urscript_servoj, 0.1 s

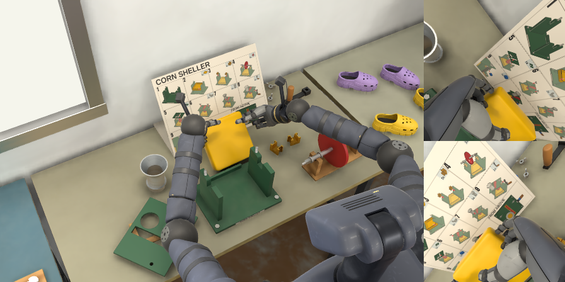R joints 78 26 -83 60 81 -37 106, 769 -71 934, 26 88 -39, 68 -45 -57, 53, tips 15 1 125, 15 94 125, 6 43 74, -10 40 66, -21 39 60. L joints 62 8 -35 61 37 -78 123, 756 53 941, 41 -77 -49, -28 -62 73, 52, tips 15 -2 125, 15 -93 125, 6 -44 74, -10 -40 66, -22 -39 60. Torso joints 646. Base. Camera -210 384 2071, 61 -22 -76, -33 -94 1
servoj([1.3606, 0.4590, -1.4525, 1.0546, 1.4191, -0.6435, 1.8418]) # right
rq_move(114) # right
set_thumb([0.015, 0.001, 0.125]) # right
set_index([0.015, 0.094, 0.125]) # right
set_middle([0.006, 0.043, 0.074]) # right
set_ring([-0.010, 0.040, 0.066]) # right
set_little([-0.021, 0.039, 0.060]) # right
servoj([1.0831, 0.1440, -0.6170, 1.0617, 0.6371, -1.3651, 2.1462]) # left
rq_move(118) # left
set_thumb([0.015, -0.002, 0.125]) # left
set_index([0.015, -0.093, 0.125]) # left
set_middle([0.006, -0.044, 0.074]) # left
set_ring([-0.010, -0.040, 0.066]) # left
set_little([-0.022, -0.039, 0.060]) # left
set_torso([0.646])
set_base([0.000, 0.000, 0.0000])

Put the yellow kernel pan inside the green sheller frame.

servoj([1.3815, 0.4903, -1.4476, 1.1299, 1.4045, -0.6695, 1.8870]) # right
rq_move(154) # right
set_index([0.016, 0.083, 0.127]) # right
set_ring([-0.010, 0.041, 0.066]) # right
servoj([1.0871, 0.1484, -0.6060, 1.1199, 0.6472, -1.4109, 2.1664]) # left
rq_move(157) # left
set_index([0.016, -0.084, 0.126]) # left
set_middle([0.006, -0.044, 0.075]) # left
set_little([-0.021, -0.039, 0.060]) # left
